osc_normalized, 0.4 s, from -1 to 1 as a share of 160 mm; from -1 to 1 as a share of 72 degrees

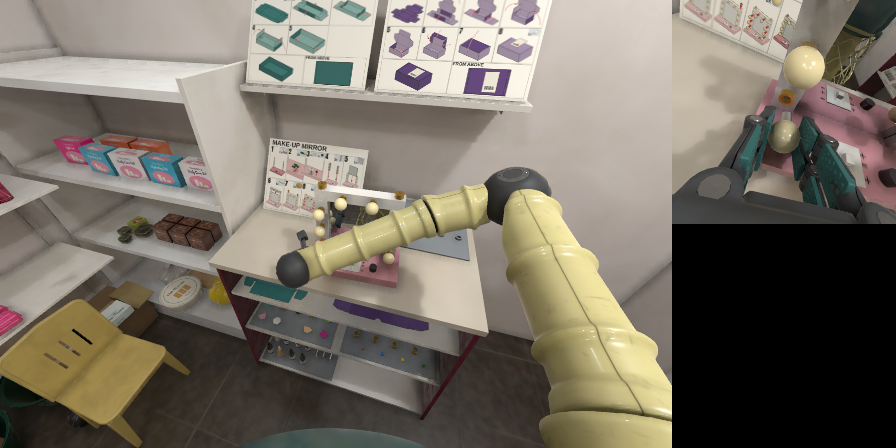R 726 91 71, 80 -14 -58, -14 -99 5, 32. Base. Camera 136 5 676, 78 4 -63, 5 -100 0

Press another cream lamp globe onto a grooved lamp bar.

[0.106, 0.027, -0.018, 0.031, -0.009, -0.032, 1.00, 0.000, 0.000, 0.000]
